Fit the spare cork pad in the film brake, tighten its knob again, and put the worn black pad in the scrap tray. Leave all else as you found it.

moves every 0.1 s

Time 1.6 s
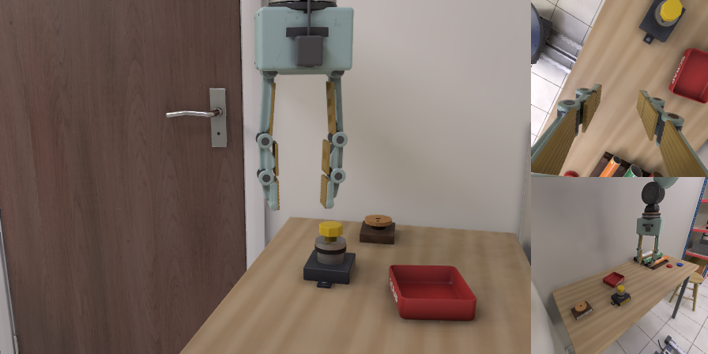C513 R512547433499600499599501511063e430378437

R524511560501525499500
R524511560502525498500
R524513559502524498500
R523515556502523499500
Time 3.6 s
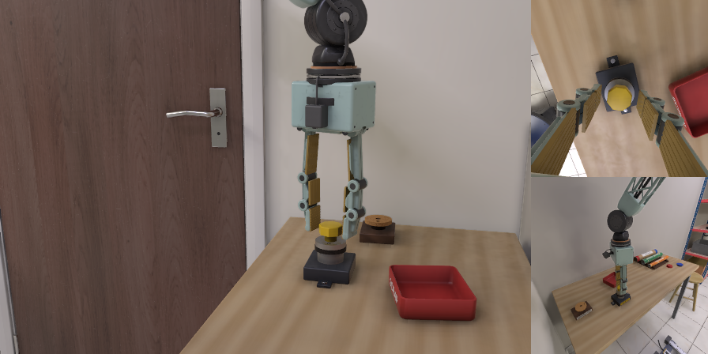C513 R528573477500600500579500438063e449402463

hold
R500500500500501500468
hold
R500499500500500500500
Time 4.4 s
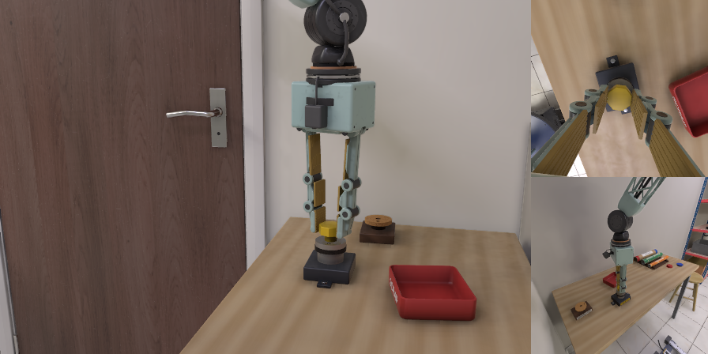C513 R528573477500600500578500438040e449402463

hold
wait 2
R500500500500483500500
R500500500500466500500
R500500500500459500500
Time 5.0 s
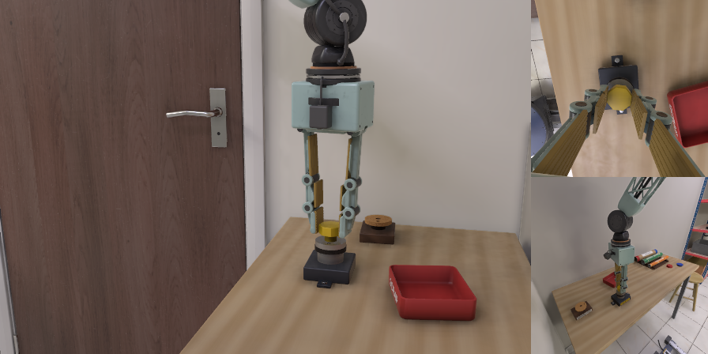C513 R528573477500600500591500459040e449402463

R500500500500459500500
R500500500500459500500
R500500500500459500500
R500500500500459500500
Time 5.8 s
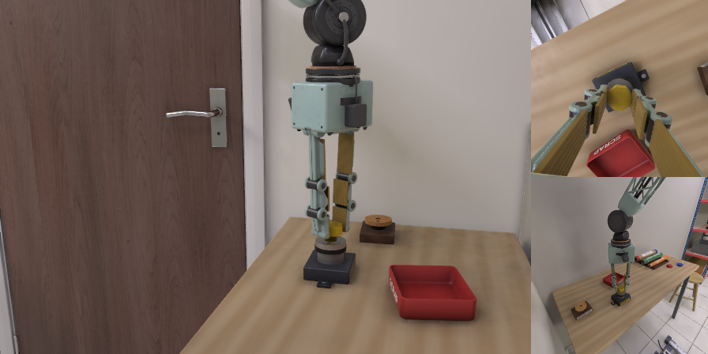C513 R528573477500600500575500566040e449402463

R500500500500459500500
R500500500500459500500
R500500500500459500500
R500500500500459500500
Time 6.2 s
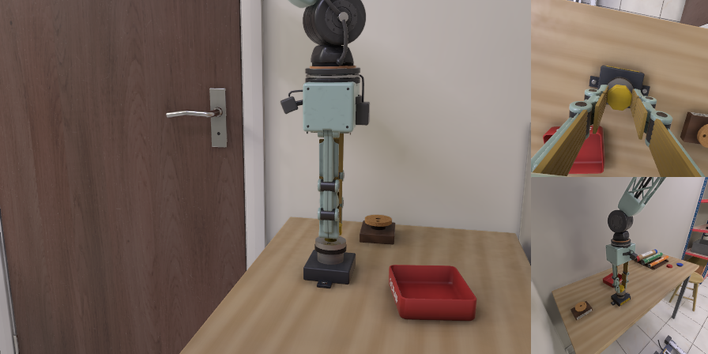C513 R528573477500600500524500597040e449401463

R500500500500459500500
R500500500500460500500
R500500500500459500500
R500500500500459500500
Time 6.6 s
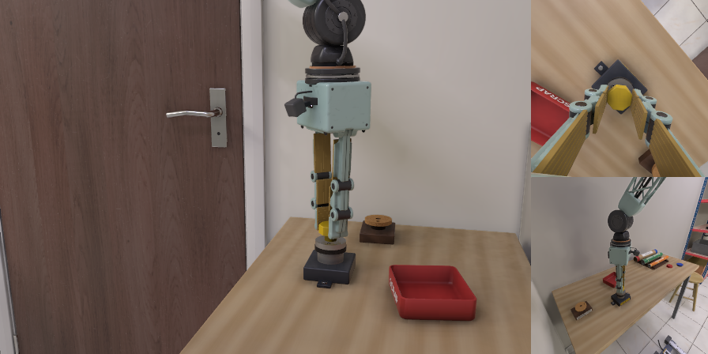C513 R528573477500600500464500593040e449401463

R500500500500459500500
R500500500500460500500
R500500500500460500500
R500500500500459500500
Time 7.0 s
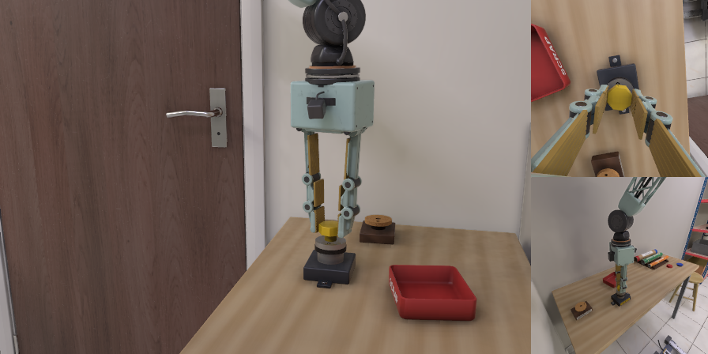C513 R528573477500600500413500549040e449401463

R500500500500459500500
R500500500500459500500
R500499500500459500500
R500499500500459500500
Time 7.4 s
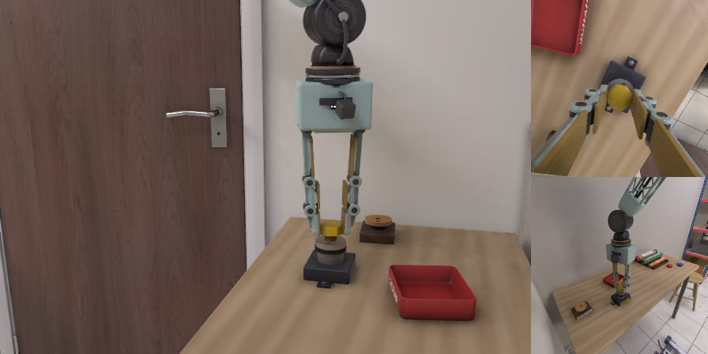C513 R528573477500600500401500490040e449401463

R500499500500459500500
R500499500500459500500
R500498500500459500500
R500498500500459500500
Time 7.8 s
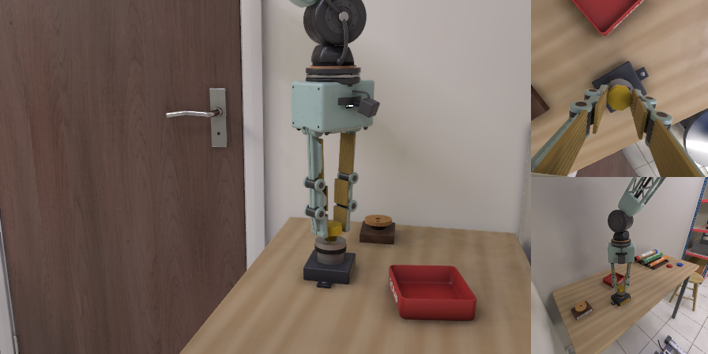C513 R528572477500600500425500434040e449401463

R500498500500460500500
R500498500500460500500
R500497500500459500500
R500497500500461500500
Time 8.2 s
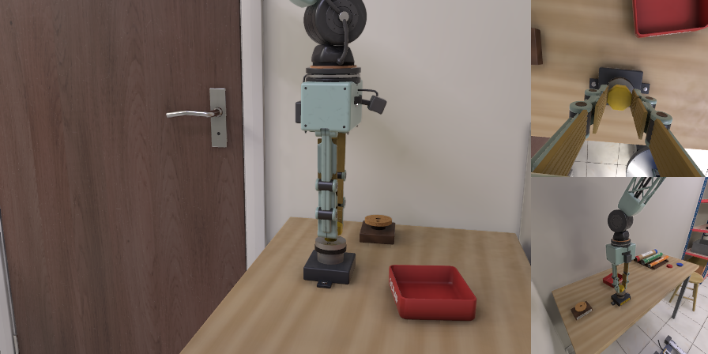C513 R528572477500600500476500403040e449401463

R500497500500475500500
R500497500500490500500
hold
hold
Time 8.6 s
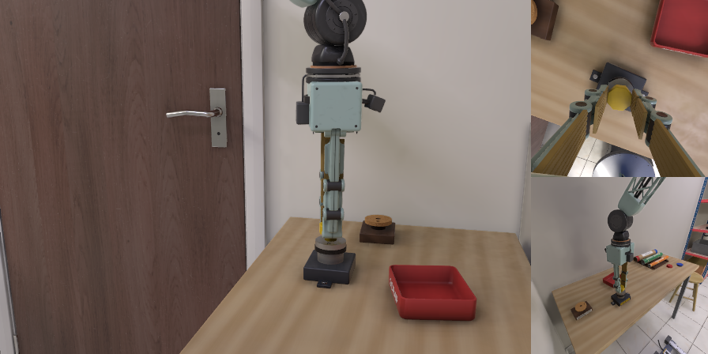C513 R528572477500600500498500400040e449401463

R500497500500500500511
hold
hold
hold
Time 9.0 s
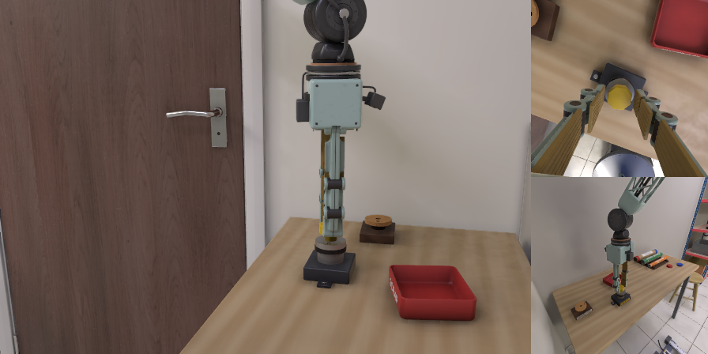C513 R528571477500600500498500400051e448401463

R499502500500502500500
R499501500500515500500
R500500500500531500500
R500500500500539500500
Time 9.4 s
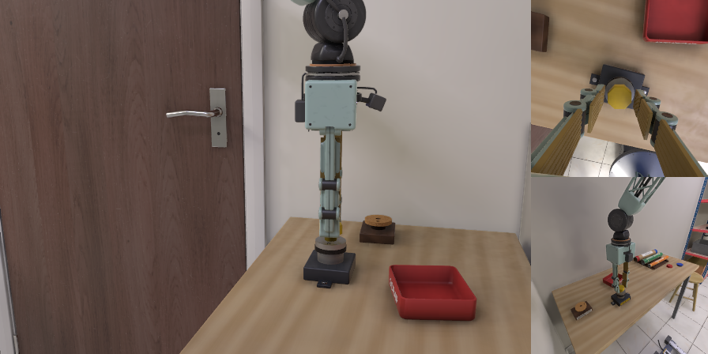C513 R528572477500600500483500401051e448401463

R500500500500540500500
R500501500500541500500
R500501500500541500500
R500500500500540500500
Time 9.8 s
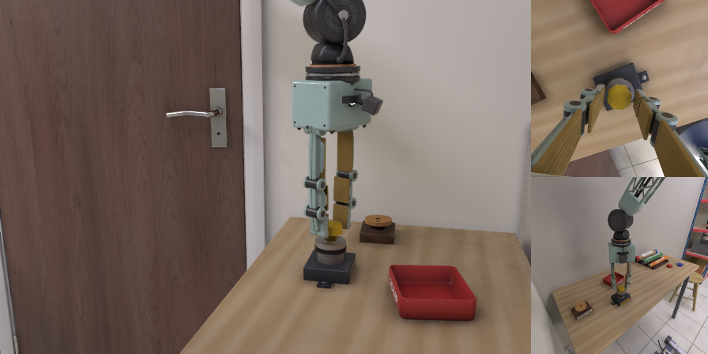C513 R528572477500600500425500434051e448401463

R500500500500540500500
R500500500500540500500
R500500500500541500500
R500500500500540500500
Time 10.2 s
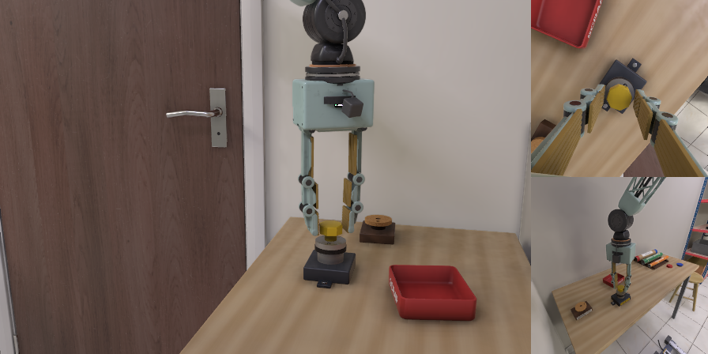C513 R528572477500600500401500489051e448401463

R500500500500540500500
R500500500500540500500
R500500500500540500500
R500500500500540500500
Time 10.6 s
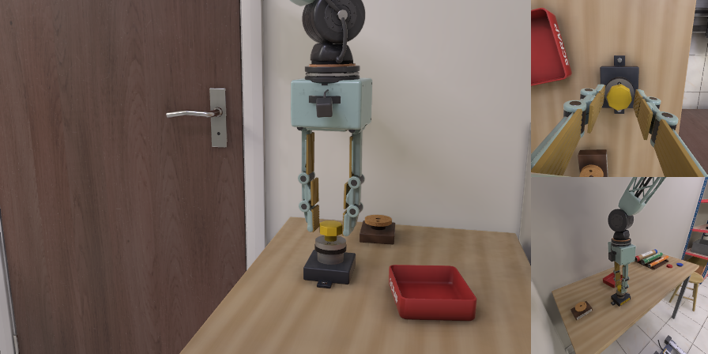C513 R528572477500600500412500547051e448401463

R500501500500540500500
R500500500500541500500
R500500500500541500500
R500500500500540500500
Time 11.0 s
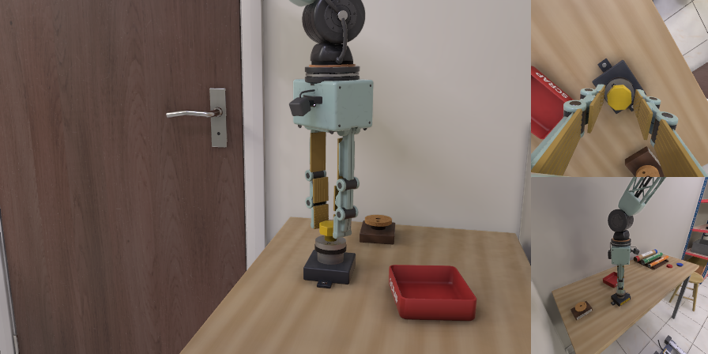C513 R528572477500600500454500589051e448401463

R500500500500540500500
R500500500500540500500
R500500500500540500500
R500500500500540500500
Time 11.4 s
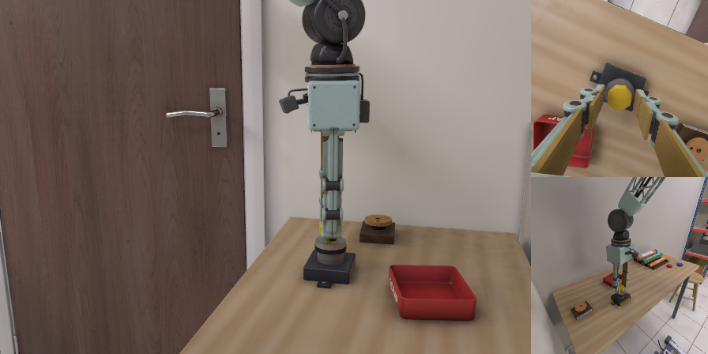C513 R528572477500600500505500600051e448401463

R500500500501540500500
R500500500501540500500
R500500499500541500500
R500501500500541500500
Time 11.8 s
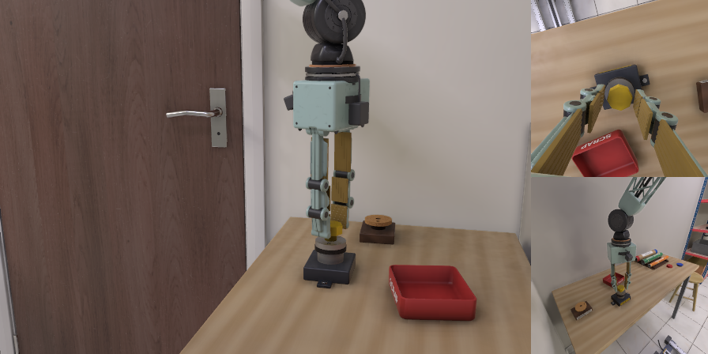C513 R528572477500600500567500574051e448401463

R500501500500540500500
R500500500500540500500
R500500500500540500500
R500500500500540500500
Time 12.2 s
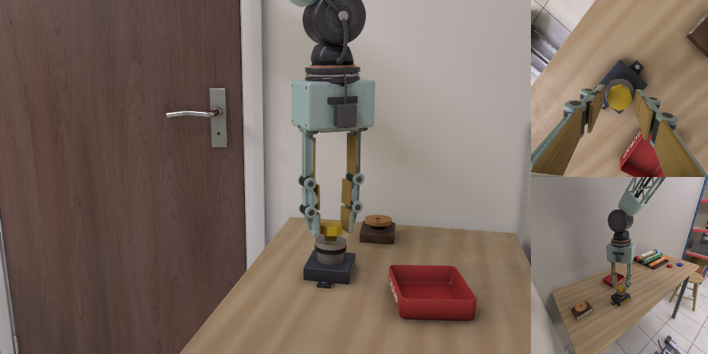C513 R528572477500600500595500531051e448401463

R500500500500540500500
R500500500500540500500
R500500500500540500500
R500500500500540500500
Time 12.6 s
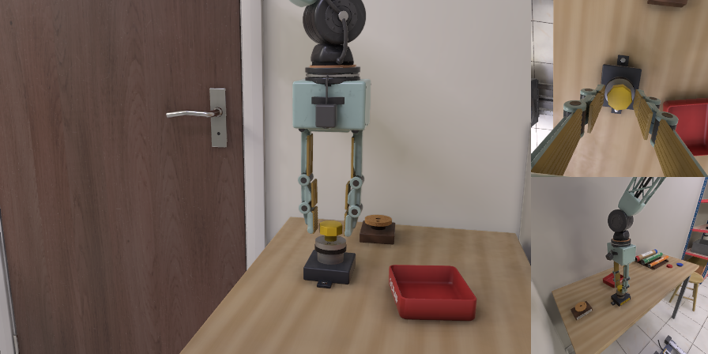C513 R528572477500600500593500464051e449401463

R500500500500540500500
R500500500500531500500
R500500500500515500500
R500500500500504500500
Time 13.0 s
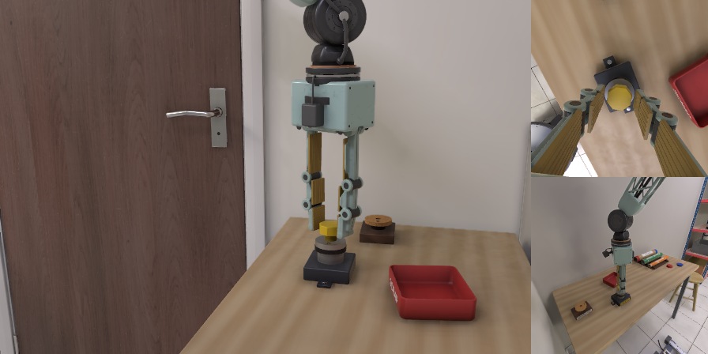C513 R528572477500600500569500428051e449401463

hold
R500500500500499500480
hold
R500500500500500500500
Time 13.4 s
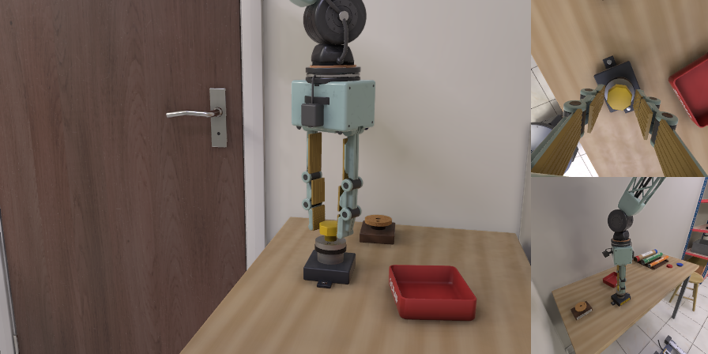C513 R528572477500600500570500428049e449401463

hold
hold
hold
hold
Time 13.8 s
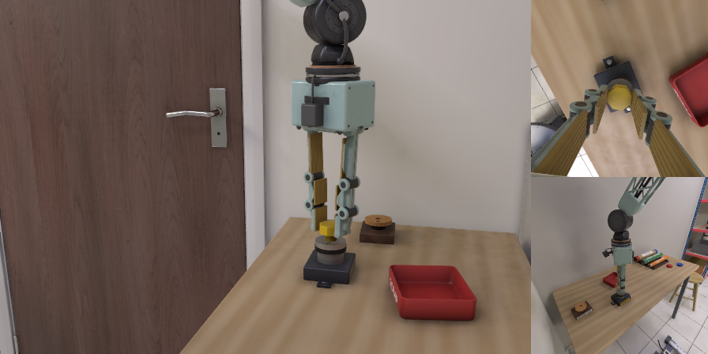C513 R528572477500600500569500428040e449401463

hold
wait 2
R500500500500483500500
R500500500500466500500
R500500500500460500500
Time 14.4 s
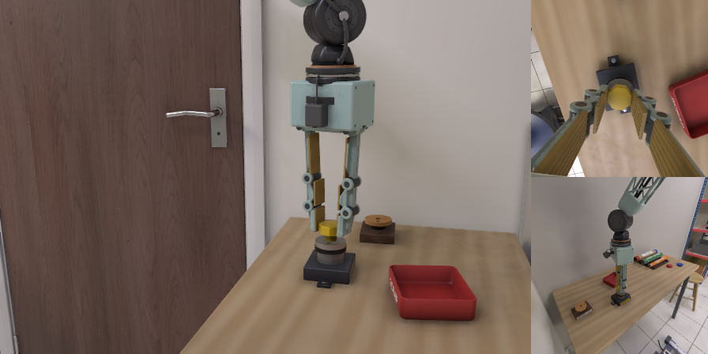C513 R528572477500600500585500447040e449401463

R500500500500460500500
R500500500500460500500
R500500500500459500500
R500500500500459500500
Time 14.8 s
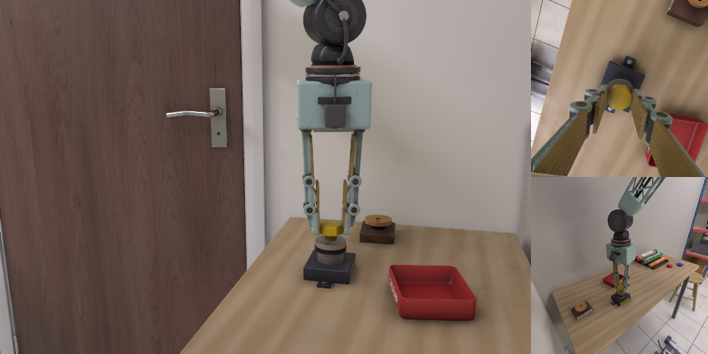C513 R528572477500600500600500504040e448401463

R500500500500460500500
R500500500500460500500
R500500500500460500500
R500500500500460500500
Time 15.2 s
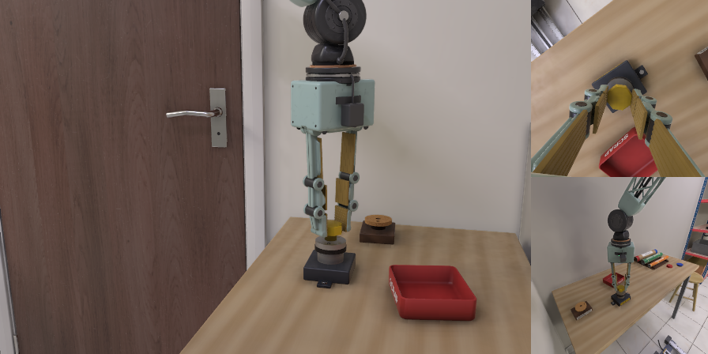C513 R528572477500600500580500560040e448401463

R500500500500459500500
R499500500500459500500
R499500500500460500500
R499500500500460500500
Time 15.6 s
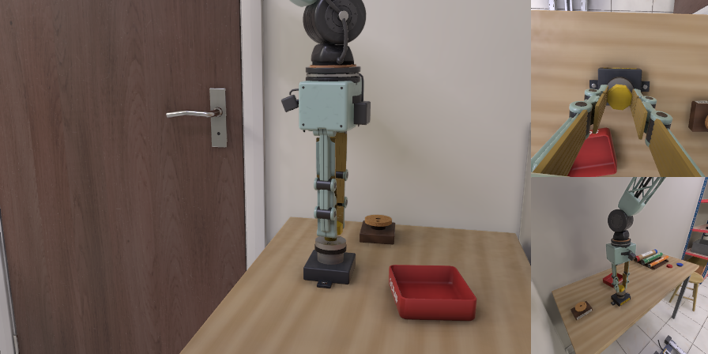C513 R528572477500600500532500595040e448401463

R499500500500460500500
R499500500500459500500
R499500500500459500500
R499500500500460500500
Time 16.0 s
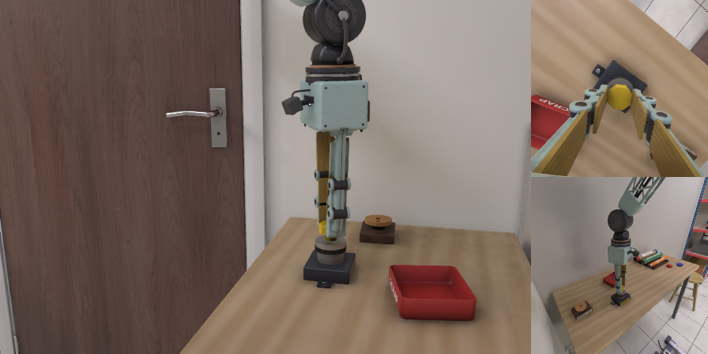C513 R528572477500600500472500596040e448401463

R499500500500460500500
R499500500500460500500
R499500499500459500500
R500500499500460501500
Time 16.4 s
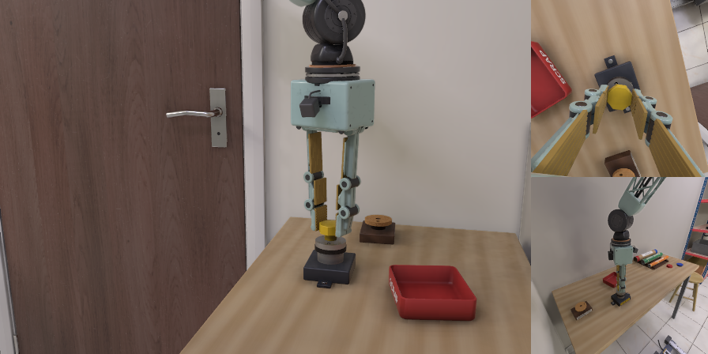C513 R528572477500600500427500569040e448401463

R500500499500460501500
R500500500500460500500
R500500500500459500500
R500500499500459500500
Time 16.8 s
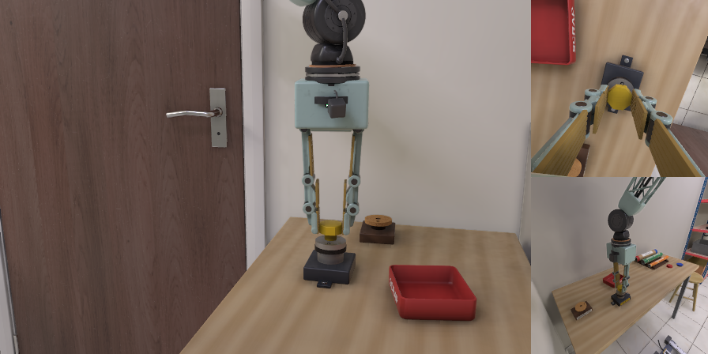C513 R528572477500600500400500508040e448401463

R500500499500460500500
R500499499499460500500
R500499500499460500500
R500499500500460500500
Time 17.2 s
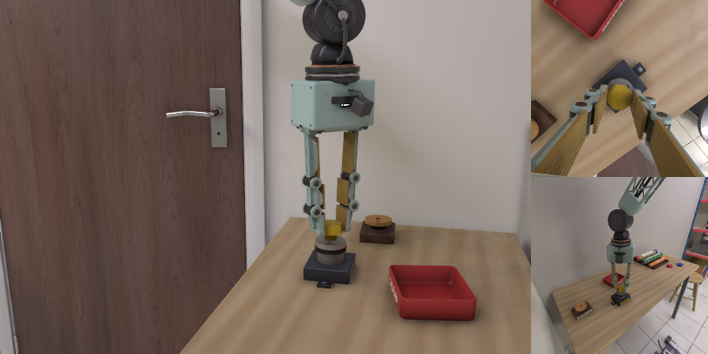C513 R528572477500600500410500457040e448401463

R500499499500459500500
R500498499499459500500
R500498499499460500500
R500498500500460500500
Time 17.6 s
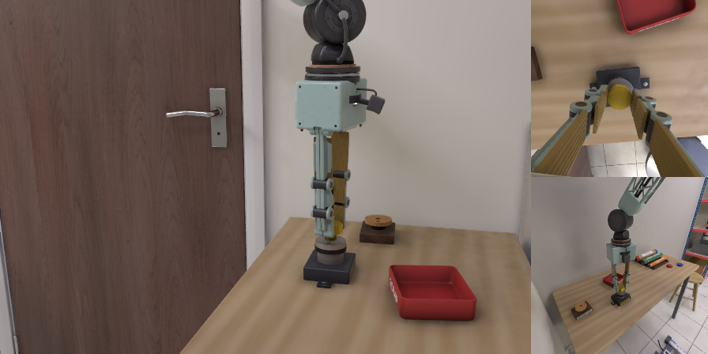C513 R528572477500600500457500410040e448401463

R500498500499460500500
R500498500499470500500
R500498500500486500500
hold
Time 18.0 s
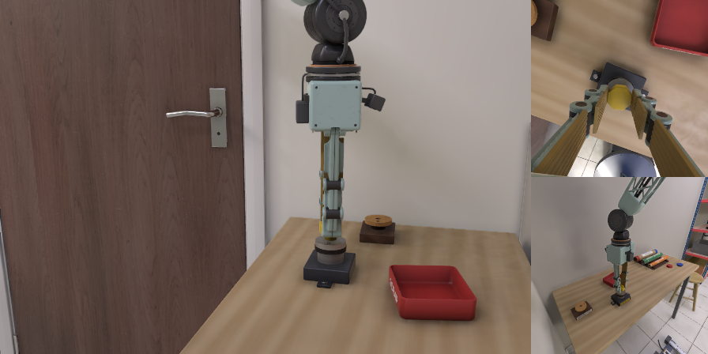C513 R528572477500600500498500400040e448401463

hold
R500498500500500500511
hold
hold
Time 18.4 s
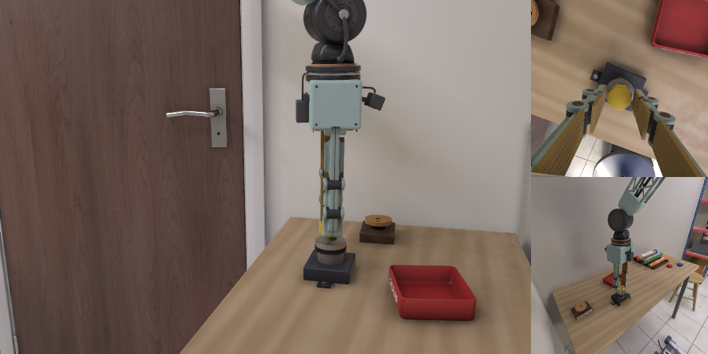C513 R528572477500600500498500400046e448401463

R500499500
hold
R500500500500511500500
R500500500500527500500
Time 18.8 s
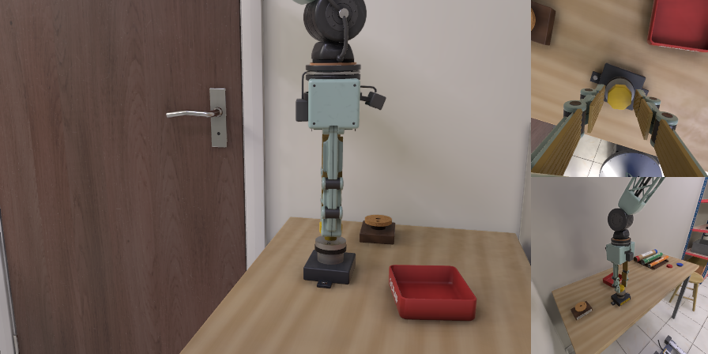C513 R528571477500600500487500401051e448401463

R500501500500537500500
R500501500500540500500
R500500500500541500500
R500500500500541500500
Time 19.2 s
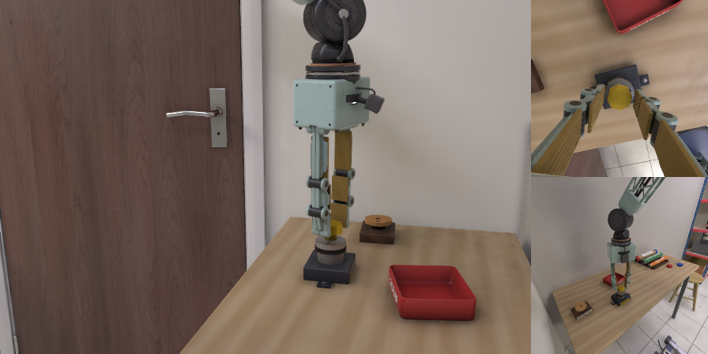C513 R528571477500600500433500426051e448401463

R500500500500540500500
R500500500500540500500
R500500500500540500500
R500500500500540500500
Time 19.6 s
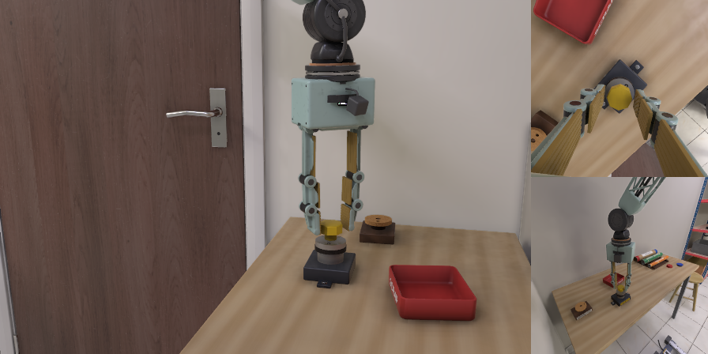C513 R528571477500600500403500476051e448401463

R500501500500540500500
R500500500500541500500
R500500500500540501500
R500500500500540501500
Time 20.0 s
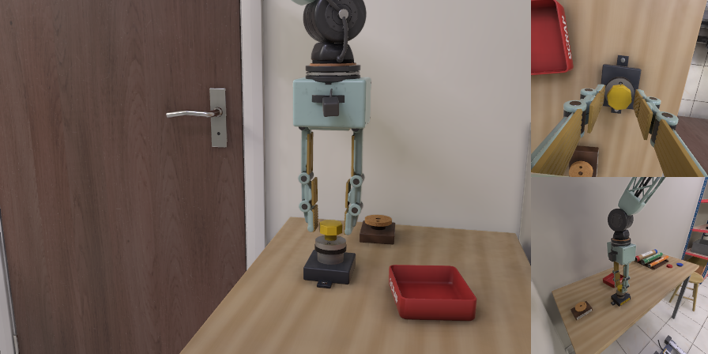C513 R528571477500600500407500536051e448401463

R500500500500540500500
R500500500500540500500
R500500500500540500500
R500501500500540500500
